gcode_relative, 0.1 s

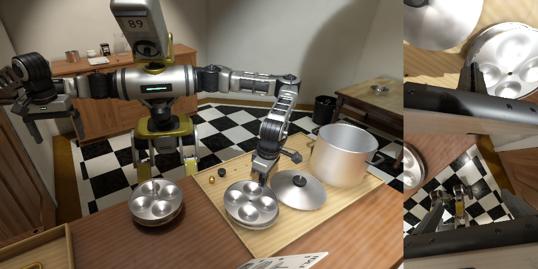R 340 -280 259, 0 0 -100, 0 -100 0, 110. L 429 333 67, 0 0 -100, 70 -72 0, 4. Base. Camera 968 60 638, -83 11 -55, 14 99 -2

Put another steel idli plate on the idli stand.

T2 G91 G1 X6.9 Y-18.6 Z11.7 A0.0 B0.0 C0.0 S0.0
